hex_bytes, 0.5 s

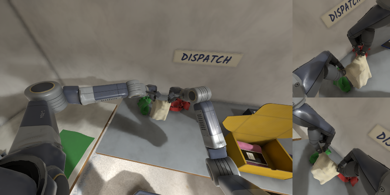R 147 457 477, -18 96 19, -17 -22 96, 0, tips 15 39 126, 17 53 126, 7 45 63, -10 43 56, -22 42 51. L 51 457 492, 21 97 15, -43 23 -87, 0, tips 17 -38 125, 16 -54 126, 7 -45 63, -10 -43 56, -22 -42 51. Base. Head 10 42. Camera 684, 0 67 74, 100 0 0

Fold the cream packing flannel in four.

7FE80E7F7800800800FFF8008008008008008008008008008008008008008008008027F37F2800800800FFF800800800800800800800800800800800800800800800800800800800800
